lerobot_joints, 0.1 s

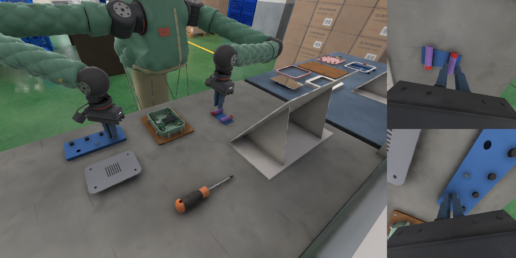R joints 46 97 -59 129 85 -76 -92, 491 -552 30, 1 0 -100, -82 -58 0, 7. L joints 76 18 -81 109 78 -98 -11, 635 -121 52, 0 0 -100, -98 18 0, 17. Torso joints 574. Camera 1042 -679 473, -54 54 -64, 69 72 3
{"right_j1.pos": 46.1, "right_j2.pos": 97.3, "right_j3.pos": -59.5, "right_j4.pos": 128.7, "right_j5.pos": 84.9, "right_j6.pos": -76.2, "right_j7.pos": -91.8, "right_grip.pos": 7, "left_j1.pos": 75.6, "left_j2.pos": 18.4, "left_j3.pos": -81.0, "left_j4.pos": 109.2, "left_j5.pos": 77.9, "left_j6.pos": -98.1, "left_j7.pos": -11.4, "left_grip.pos": 16, "t1.pos": 573.7}

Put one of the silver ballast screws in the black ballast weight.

{"right_j1.pos": 49.0, "right_j2.pos": 97.4, "right_j3.pos": -60.4, "right_j4.pos": 129.0, "right_j5.pos": 85.9, "right_j6.pos": -77.8, "right_j7.pos": -91.9, "right_grip.pos": 0, "left_j1.pos": 75.7, "left_j2.pos": 18.4, "left_j3.pos": -80.9, "left_j4.pos": 109.2, "left_j5.pos": 78.0, "left_j6.pos": -98.1, "left_j7.pos": -11.3, "left_grip.pos": 16, "t1.pos": 572.6}
